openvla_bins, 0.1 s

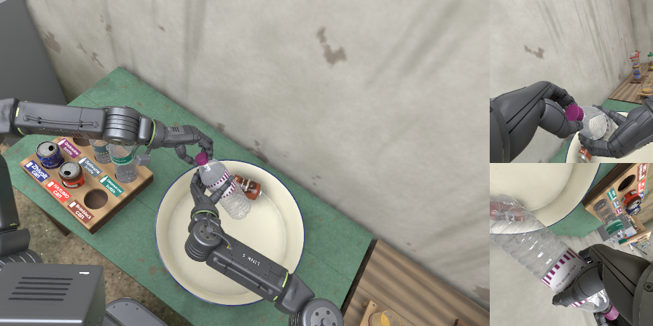R -66 36 897, 52 -72 45, -76 -15 64, 57, tips 14 4 106, 17 75 107, 4 72 106, -11 72 103, -23 73 92. L -105 -10 834, 37 61 70, -86 52 0, 22, tips 13 -22 104, 20 -58 106, 4 -56 105, -11 -50 102, -23 -52 91. Base. Camera 1119, 18 -48 -86

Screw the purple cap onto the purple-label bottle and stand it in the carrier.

128 128 128 128 128 128 133 128 128 128 128 128 128 128 128 128 128 128 128 128 128 128 128 128 128 134 139 140 24 128 128 128 128 128 128 128 128 128 128 128 128 128 128 128 128 128 128
